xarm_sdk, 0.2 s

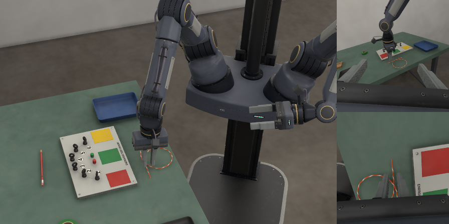R 525 -267 892, 12 -2 -99, 51 -86 8, 16. L 419 51 1074, 19 -96 -18, -96 -14 -25, 110. Camera 1802 107 2233, -74 -18 -64, -25 97 2
right.set_servo_cartesian([525.3, -266.7, 892.0, 175.5, -5.0, 30.8])
right.set_gripper_position(126)
left.set_servo_cartesian([419.4, 50.9, 1074.2, -125.7, -71.8, -134.6])
left.set_gripper_position(850)

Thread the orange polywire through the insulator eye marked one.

right.set_servo_cartesian([530.9, -267.2, 872.2, 179.6, -0.4, 30.6])
left.set_servo_cartesian([419.2, 51.2, 1073.9, -125.5, -71.7, -134.8])
